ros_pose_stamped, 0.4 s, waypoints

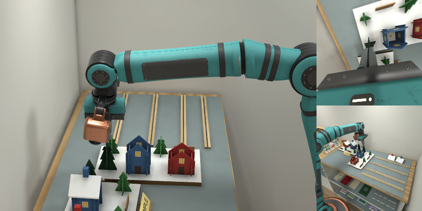R 755 -234 142, -4 -14 -99, -97 26 0, 2. Base. Camera 916 1109 893, -21 -88 -44, -98 22 2
pose: {position: {x: 0.7546, y: -0.2345, z: 0.1423}, orientation: {x: 0.607, y: -0.791, z: 0.045, w: 0.061}}
gripper: {position: 0.0023}
base: {forward: 0.0000, left: 0.0000, turn_left: 0.000}

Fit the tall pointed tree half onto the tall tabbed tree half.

pose: {position: {x: 0.7547, y: -0.2343, z: 0.1308}, orientation: {x: 0.607, y: -0.791, z: 0.045, w: 0.060}}
gripper: {position: 0.0000}
